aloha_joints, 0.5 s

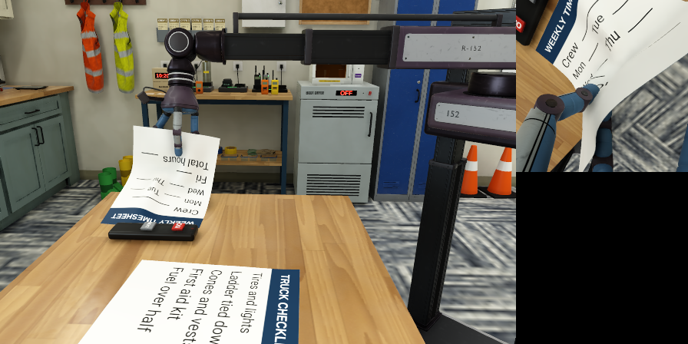R joints 43 176 170 17 -89 87, 680 -485 1026, 21 20 -96, -61 -74 -29, 56, tips 0 -12 149, 82 46 141, -1 2 141. Torso joints 781. Camera 1148 289 1260, -65 -69 -31, -73 68 1
[0.745, 0.176, 0.170, 0.291, -1.547, 1.517, 0.39, 0.000, -0.012, 0.149, 0.082, 0.046, 0.141, -0.001, 0.002, 0.141, 0.781]

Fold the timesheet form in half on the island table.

[0.706, 0.177, 0.171, 0.141, -1.548, 1.555, 0.37, 0.000, -0.008, 0.147, 0.082, 0.046, 0.141, -0.001, 0.000, 0.142, 0.781]
